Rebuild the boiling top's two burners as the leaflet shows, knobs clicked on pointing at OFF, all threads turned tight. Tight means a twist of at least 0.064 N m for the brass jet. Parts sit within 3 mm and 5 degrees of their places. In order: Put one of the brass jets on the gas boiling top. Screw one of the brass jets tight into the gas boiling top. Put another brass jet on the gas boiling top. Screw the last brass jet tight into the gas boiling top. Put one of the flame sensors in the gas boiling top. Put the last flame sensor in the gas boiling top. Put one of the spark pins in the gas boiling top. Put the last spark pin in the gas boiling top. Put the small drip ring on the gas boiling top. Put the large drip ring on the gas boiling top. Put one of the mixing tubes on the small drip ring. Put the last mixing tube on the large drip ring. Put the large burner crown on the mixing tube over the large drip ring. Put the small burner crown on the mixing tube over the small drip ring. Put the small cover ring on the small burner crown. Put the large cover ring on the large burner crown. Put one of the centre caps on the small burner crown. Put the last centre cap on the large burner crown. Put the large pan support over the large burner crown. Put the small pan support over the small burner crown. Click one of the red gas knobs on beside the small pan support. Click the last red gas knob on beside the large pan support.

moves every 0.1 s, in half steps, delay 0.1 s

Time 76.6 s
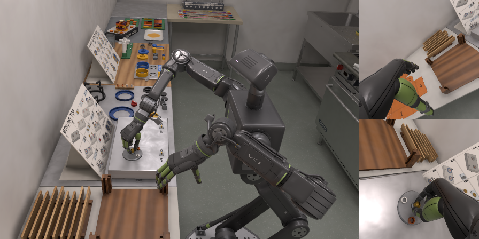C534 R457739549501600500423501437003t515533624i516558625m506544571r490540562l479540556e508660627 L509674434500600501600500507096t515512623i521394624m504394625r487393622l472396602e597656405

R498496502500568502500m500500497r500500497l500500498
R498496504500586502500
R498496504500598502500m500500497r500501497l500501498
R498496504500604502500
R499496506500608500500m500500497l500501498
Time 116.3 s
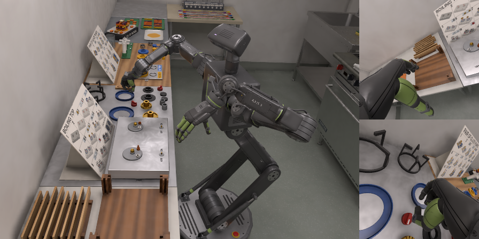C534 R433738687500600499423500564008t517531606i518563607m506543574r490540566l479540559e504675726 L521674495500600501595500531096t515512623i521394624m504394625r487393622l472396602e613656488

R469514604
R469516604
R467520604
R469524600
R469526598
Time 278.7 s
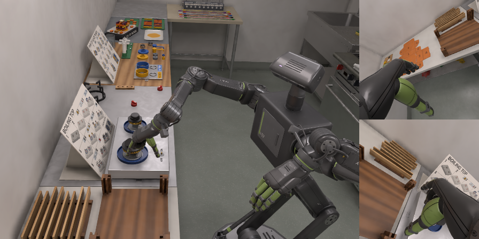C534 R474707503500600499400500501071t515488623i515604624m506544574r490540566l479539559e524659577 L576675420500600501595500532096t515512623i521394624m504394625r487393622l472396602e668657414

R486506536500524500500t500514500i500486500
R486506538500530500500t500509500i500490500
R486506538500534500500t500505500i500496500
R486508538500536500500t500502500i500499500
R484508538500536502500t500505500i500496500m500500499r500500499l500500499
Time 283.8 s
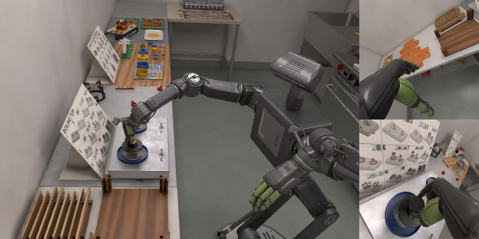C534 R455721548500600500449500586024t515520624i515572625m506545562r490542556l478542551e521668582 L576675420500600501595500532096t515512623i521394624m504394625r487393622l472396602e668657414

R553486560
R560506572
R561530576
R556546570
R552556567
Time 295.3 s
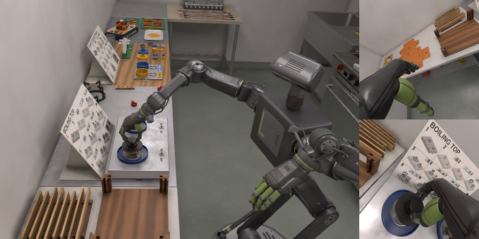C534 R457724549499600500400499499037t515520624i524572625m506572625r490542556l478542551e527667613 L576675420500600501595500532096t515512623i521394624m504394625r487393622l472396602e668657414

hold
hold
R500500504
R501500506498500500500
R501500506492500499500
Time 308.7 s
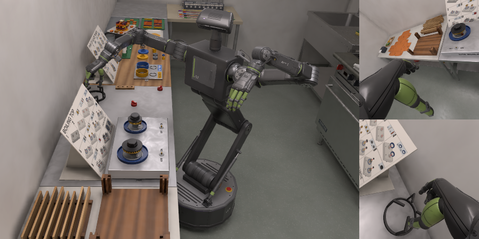C534 R391716658487598486428481433048t515504625i515590626m506543574r490540566l479539560e443677753 L570674556500600501567500574096t515512623i521394624m504394625r487393622l472396602e653657595

R489556527496492504500t500503499i500498499m500500501r500500501l501500500
R493556527496494502500t500502500i500498500m500500501l500500501
R495548523t500503500i500495500m500500499r500500499l499500500
R494540519498498500500t500499500i500499500m500500499r500500499
R495528513t500504500i500496500l500500499
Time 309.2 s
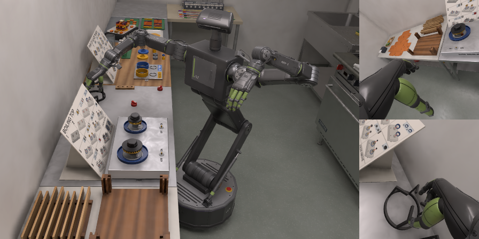C534 R388730665485597483433477429041t515508625i515585625m506544574r490540566l479539560e446681758 L570674557500600501567500574096t515512623i521394624m504394625r487393622l472396602e653657595

R497518508t500500499i500501500l501500500
R498508504t500500499r500500501
Rt500498500
hold
hold
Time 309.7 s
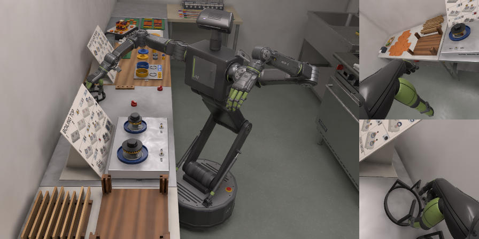C534 R387735667485597482433477429041t515508624i515585625m506544574r490540566l479539560e447682759 L570674557500600501567500574096t515512623i521394624m504394625r487393622l472396602e653657595

R500510500
R500522500500498502500
R500528500
R500524500t500505500i500495500
R500516500
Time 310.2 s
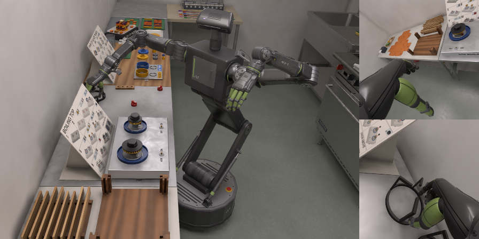C534 R387740667484597482434476428041t515508624i515585625m506544574r490540566l479539560e447682758 L570674557500600501567500574096t515512623i521394624m504394625r487393622l472396602e653657595

R500506500t500505500i500495500
Rt500504500i500495500
Ri500495500
Rt500498500i500499500
Rt501509499i501491499m500500499r500500499l500500499
Rt502520497i502481496m500500497r500500497l500500497
Rt502527494i503473493
Rm500500497r500500497l501500497
Rt502528494i503472493m500500497r500500497
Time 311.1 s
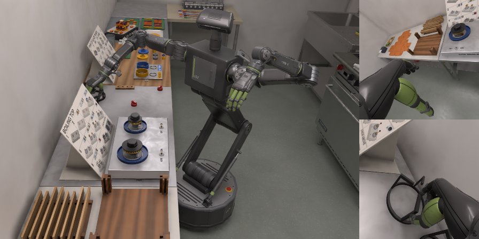C534 R387742667485597482434477428030t515516624i515576625m506544571r490540563l479539557e446683758 L570674557500600501567500574096t515512623i521394624m504394625r487393622l472396602e653657595

R500496500t502527494m500500497r500500497l501501498
R500486500m500500497r500500497l500500498
R502474500
R504458500m500500497r500501497l500500498
R510442499
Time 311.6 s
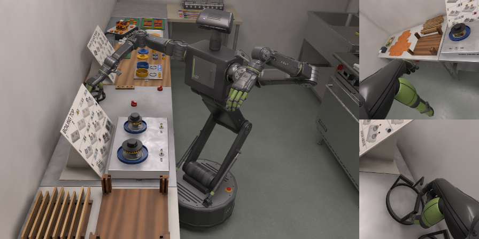C534 R387739667485597483434478428030t515515624i516576625m506544567r490540559l479539554e446683758 L570674556500600501567500574096t515512623i521394624m504394625r487393622l472396602e653657595

R528422499m500500497r500501498l500501498
R546410499
R566408495
R577418489m500501499r499501499l500501499
R585428482
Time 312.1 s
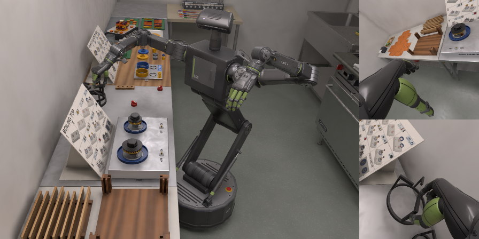C534 R398719666485597483434477428030t515515624i516576626m506544563r490541557l478540552e450682763 L570674557500600501567500574096t515512623i521394624m504394625r487393622l472396602e653657595

R588434478
R589440470r500502499l500501500
R588446462
R587450454
R587454446e468456449
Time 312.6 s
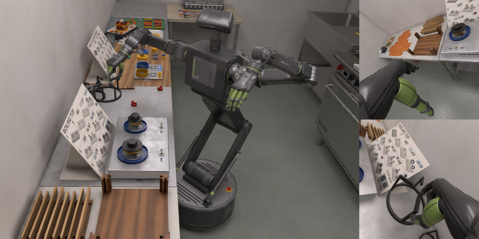C534 R422704659485597483434477429030t515515624i516576626m506545563r490543556l478542551e448680761 L570674557500600501567500574096t515512623i521394624m504394625r487393622l472396602e653657595

R580458439
R575460433500498502500
R572464424
R565468416
R556472411496500500500
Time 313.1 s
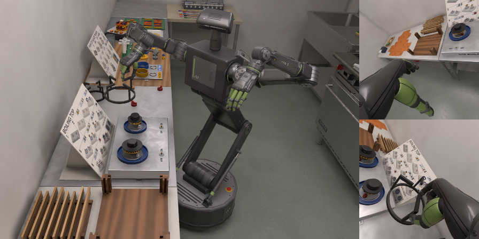C534 R442695640485597483435477428030t515515624i516576626m506545563r490543556l478542551e439666741 L570674556500600500567500574096t515512623i521394624m504394625r487393622l472396602e653657595

R550478408e493446388
R546480404e503452385
R539486403e510462388
R535492401
R531496400
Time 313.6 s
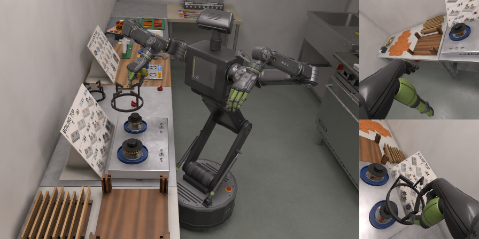C534 R455691614485597483435478428030t515515624i516576626m506545563r490543556l478542551e437653710 L570675556500600501567500574096t515512623i521394624m504394625r487393622l472396602e653657595

R527500400
R523504399496498502500
R521510401
R519516403
R519522403
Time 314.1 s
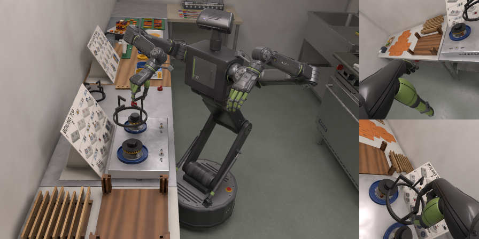C534 R462694586485597483435478427030t515515624i516576626m506545563r490543556l478542551e444651682 L570675556500600501567500574096t515512623i521394624m504394625r487393622l472396602e653657595

R520528405
R520534413
R518536424
R511538453
R504542481
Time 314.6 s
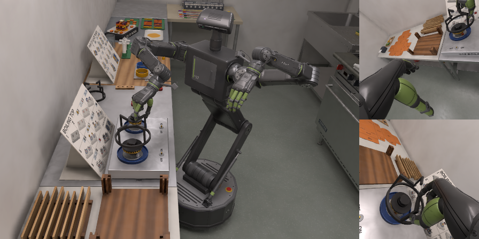C534 R467704561486597483435478427030t515515624i516576626m506545563r490543556l478542551e456658660 L570675556500600501567500574096t515512623i521394624m504394625r487393622l472396602e653657595

R498544500t504528494
R499546506
R499544506
R500536504
R500518502
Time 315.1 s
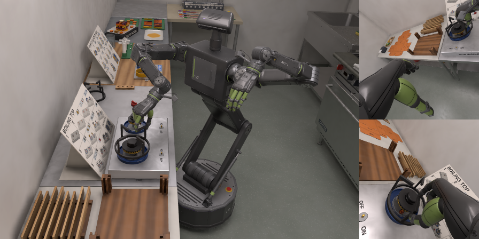C534 R467717560485597482435477427030t516515624i516576626m506545563r490543556l478542551e457665656 L570675556500600501567500574096t515512623i521394624m504394625r487393622l472396602e653657595

R500500502498500502500
hold
hold
hold
R500494504
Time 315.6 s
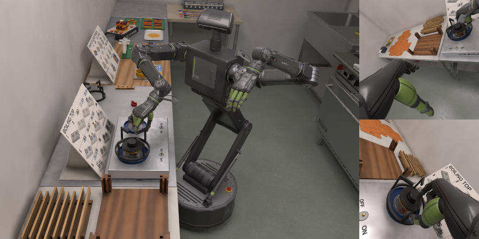C534 R467719560485597482435477427030t516515624i516576626m506545563r490543556l478542551e457666656 L570675556500600501567500574096t515512623i521394624m504394625r487393622l472396602e654657595

R501494506t501528493
hold
R499492506
hold
hold
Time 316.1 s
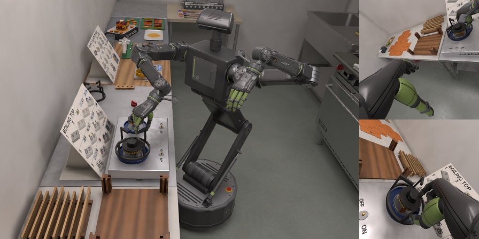C534 R467719560485597482435477427030t515515624i516576626m506545563r490543556l478542551e456666656 L570675556500600501567500574096t515512623i521394624m504394625r487393622l472396602e653657595

hold
R500498504496498500500
R498500504494498499500
R496506504492498499500
R498508504
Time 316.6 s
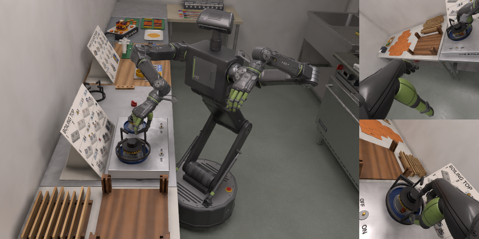C534 R467720560486597480436476427030t515515624i516576626m506545563r490543556l478542551e456666657 L570675556500600501567500574096t515512623i521394624m504394625r487393622l472396602e653657595

R498508504
R500504502
R500502502
R500500504
R500498504
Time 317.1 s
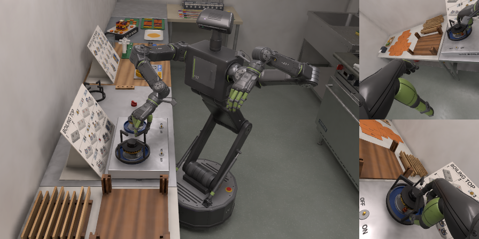C534 R467723560486597479436475427030t515515624i516576626m506545563r490543556l478542551e455668657 L570675556500600501567500574096t515512623i521394624m504394625r487393622l472396602e653657595

hold
hold
R500504502
R500516502500500500500t502521496i502479495
R500514502t500507499i500493499
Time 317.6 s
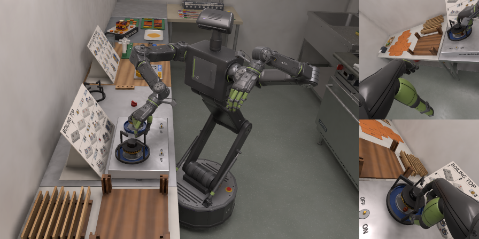C534 R467725560486597479436475427030t515515624i516576626m506545563r490543556l478542551e455669657 L570675556500600501567500574096t515512623i521394624m504394625r487393622l472396602e653657595

R500502502t500499500i500501500
R500498504t500497500i500503500
Rt500496500i500506500
Rt500496500i500508500m500499505r500498504l501498503
Rt500498500i500508500m500499506r500499503l500499503
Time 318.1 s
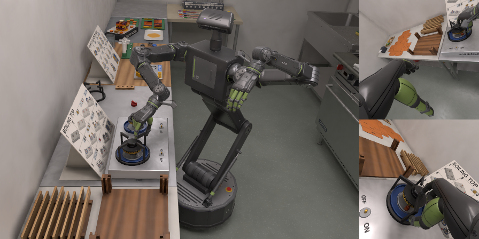C534 R467726560486597479436475427036t515511624i515578625m506545563r490543556l478542551e455670657 L570675556500600501567500574096t515512623i521394624m504394625r487393622l472396602e653657595

Ri499508500m500500506r500498506l500499504
Rt500501500m500500506r500499504
Rm500500505r500500504
Ri500505499m500500504r500500502l501498503
Rm500500502r500500502
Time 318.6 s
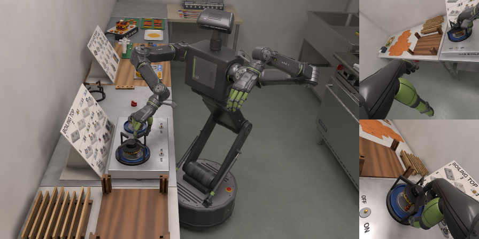C534 R467726560486597479436475427039t515510624i515583626m506544573r490541563l478540556e455670657 L570675556500600501567500574096t515512623i521394624m504394625r487393622l472396602e653657595

R498490502r500500502l501499503
R500472502i500504500r500500502
R493462509500504500500i500502500r500499501
R480466522500512500500i500497500
R462472540500520500500
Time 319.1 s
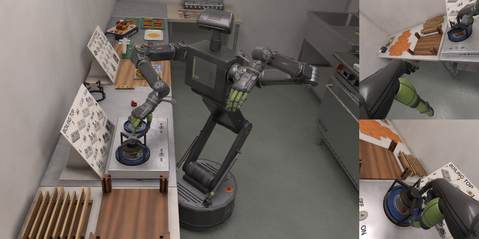C534 R466721561486597479434475429041t515510624i515587625m506544574r490540566l479539559e455668657 L570675556500600501567500574096t515512623i521394624m504394625r487393622l472396602e653657595

R446470556500524500500i500497500
R435474568500524500500i500498501
R435486570500520502500
R446500560500514502500
R463508544500508500500
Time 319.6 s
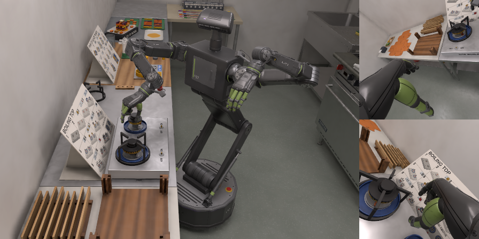C534 R451716577481597482422474443039t515510624i515583626m506544574r490540566l479539559e448663668 L570675556500600501567500574096t515512623i521394624m504394625r487393622l472396602e653657595

R479508527502504500500
R491504513502502500500
hold
hold
hold
B498499495
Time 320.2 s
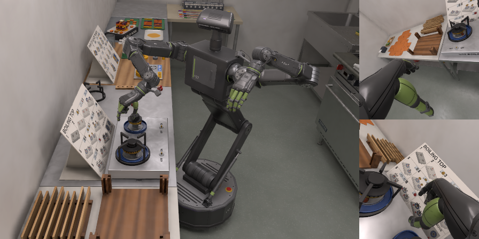C534 R447717581481597484420475445038t515510624i515583626m506544574r490540566l479539559e444663673 L570675556500600501567500574096t515512623i521394624m504394625r487393622l472396602e653657595

B492497481
B483495463
B476494448
B472493441
B473493442
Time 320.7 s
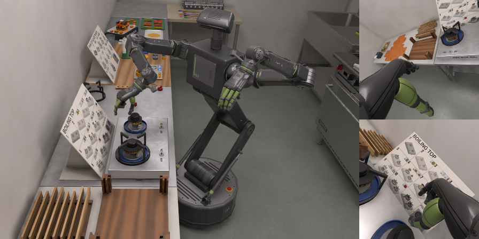C534 R440718598480597486415475453038t515510624i515583626m506544574r490540566l479539559e447663690 L561675561500600501574499567096t515512623i521394624m504394625r487393622l472396602e648657592

B478494453
B486496468
B494498487
hold
hold
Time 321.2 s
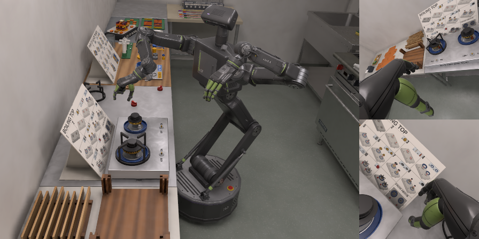C534 R435717626477597488409475466038t515510624i515583626m506544574r490540566l479539559e454663715 L549674572500600500583500555096t515512623i521394624m504394625r487393622l472396602e638657588

hold
hold
hold
hold
hold
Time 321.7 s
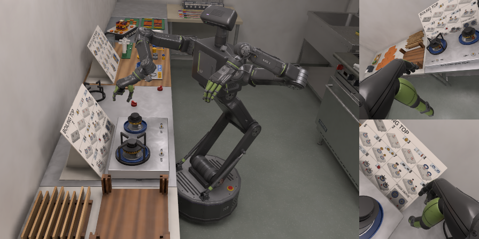C534 R435717625478597489409475466038t515510624i515583626m506544574r490540566l479539559e454663715 L548675571500600501583500555096t515512623i521394624m504394625r487393622l472396602e639657589

hold
hold
R490500521500504500500
R477504543500510500500t501507500i501493499m500500499
R463510565500516500500t500504501i500496500m500500501
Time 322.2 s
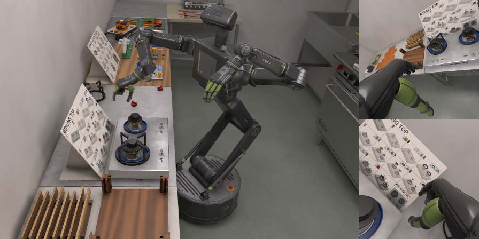C534 R434717626477597489409475467038t515510624i515583626m506544574r490540566l479539559e454663716 L548675571500600501583500555096t515512623i521394624m504394625r487393622l472396602e639657589

R455516580500522500500t500509499i500491499m500500499r500500499l500500499
R448518588500528500500t499500500i500501500m500500501r500500501l500500501
R446516591500530500500t500498500i500502500r500500501l500500501
R446514591502530500500
R446514591502530500500
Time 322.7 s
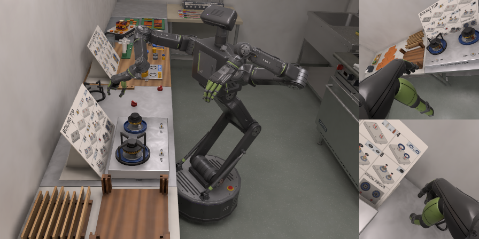C534 R421722647476597494404475487030t515516624i515578625m506544575r490540566l479539560e451666729 L548675571500600501583500555096t515512623i521394624m504394625r487393622l472396602e639657589

R446512591502530500500
R446512593502528500500
R446514591500526500500
R446516591500524500500
R448516590502524502500
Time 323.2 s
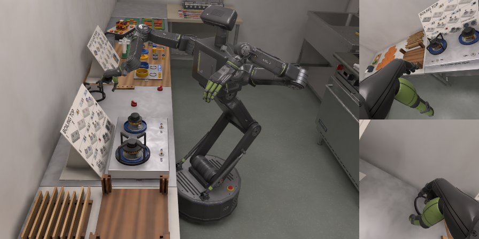C534 R406726671476597501404476513032t515514624i515579625m506544575r490540566l479539560e450668743 L548675571500600501583500555096t515512623i521394624m504394625r487393622l472396602e639657589

R448520590502524502500
R449524586500522500500
R454528578500520500500
R466524560500516500500
R478518541500510500500
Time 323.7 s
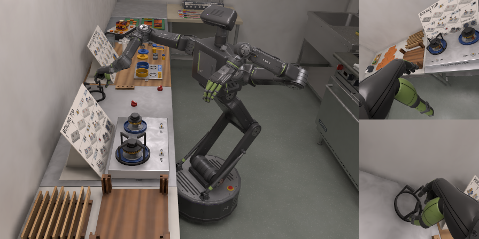C534 R392732694477597507409475532032t515514624i515579625m506544575r490540566l479539560e451673754 L548675571500600501583500555096t515512623i521394624m504394625r487393622l472396602e638657589

R490508521
R499502506500502502500
Re499492494
hold
hold
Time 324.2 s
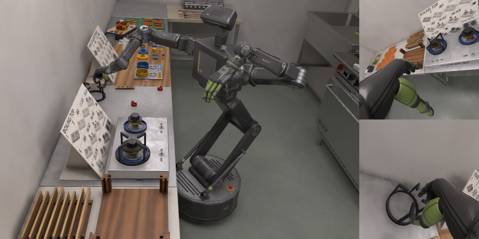C534 R389735700476597508410475537032t515514624i515579625m506544575r490540566l479539560e452674755 L548675571500600501583500555096t515512623i521394624m504394625r487393622l472396602e638657589

hold
hold
R502510504
R504522504
R504526504
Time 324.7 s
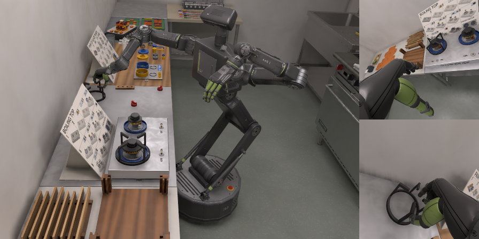C534 R389737700476597509410475537032t515514624i515579625m506544575r490540566l479539560e452674755 L548675571500600501583500555096t515512623i521394624m504394625r487393622l472396602e638657588

R502524502t500506500i500495500
R500516502
R502508502i500495500
Rt500501500i500495500
Rt500499500
